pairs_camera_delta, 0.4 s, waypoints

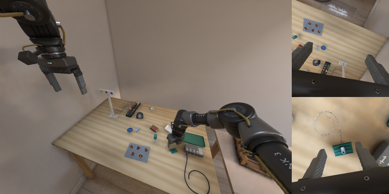R 200 349 713, -3 81 58, 94 -18 29, 60. L -297 -29 383, 0 85 53, -98 -10 16, 110. Base. Camera 727, 0 -85 -53

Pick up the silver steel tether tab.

R: position x=+2 y=+9 z=+2 rotation rx=+0.0 ry=+0.2 rz=+0.1 grip=-3 | L: position x=+0 y=+0 z=+0 | base forward=+0 left=+0 turn_left=+0.0
